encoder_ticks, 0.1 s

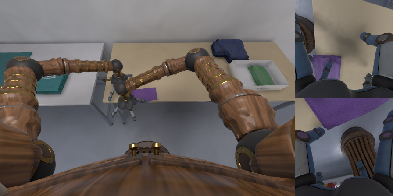R joints 6 72 -116 97 71 -69 -106, 455 124 841, -6 -3 -100, -90 -42 7, 158, tips 0 -89 179, 143 0 160, 0 89 179, -146 0 157. L joints 39 76 -119 94 66 -66 -59, 658 204 844, 6 8 -99, 57 81 10, 136, tips 0 78 179, 146 0 157, 0 -78 179, -146 0 157. Torso joints 476. Base. Camera 103 0 1701, 46 -2 -89, -3 -100 0
2112,2866,723,3157,2854,1265,846,158,0,-89,179,143,0,160,0,89,179,-146,0,157,2494,2914,693,3121,2800,1299,1372,136,0,78,179,146,0,157,0,-78,179,-146,0,157,476,0,0,2048

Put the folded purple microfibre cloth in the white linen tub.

2110,2866,727,3140,2862,1266,825,168,0,-94,179,147,0,156,0,94,179,-146,0,157,2495,2915,694,3118,2801,1299,1368,144,0,82,179,145,0,158,0,-82,179,-146,0,157,476,0,0,2048
